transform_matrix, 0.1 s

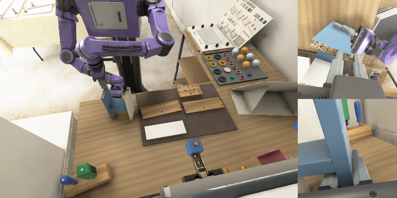R 553 26 85, 100 -1 0, -1 -100 0, 20. L 505 23 251, 2 0 -100, -97 -23 -2, 19. Base. Camera 953 288 799, -56 -5 -83, -6 100 -2
right matrix: -0.002 -0.009 1.000 0.553 -0.005 -1.000 -0.009 0.026 1.000 -0.005 0.002 0.085; gripper: 0.020
left matrix: 0.230 -0.973 0.023 0.505 -0.973 -0.230 0.001 0.023 0.004 -0.023 -1.000 0.251; gripper: 0.019
base: 0.000 0.000 0.000

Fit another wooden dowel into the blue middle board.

right matrix: -0.002 -0.009 1.000 0.553 -0.007 -1.000 -0.009 0.026 1.000 -0.007 0.002 0.085; gripper: 0.000
left matrix: 0.230 -0.973 0.002 0.505 -0.973 -0.230 0.003 0.024 -0.003 -0.003 -1.000 0.247; gripper: 0.018
